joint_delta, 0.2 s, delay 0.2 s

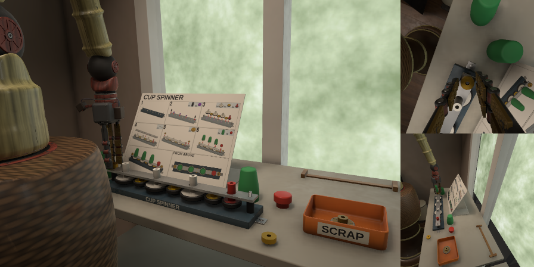R joints -8 3 47 112 1 18 83, 407 56 83, 0 1 -100, 97 24 0, 37. Torso joints 253. Camera -302 -488 338, 92 33 -21, 33 -94 -4

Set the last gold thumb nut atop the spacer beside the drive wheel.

R540442474540494545304507
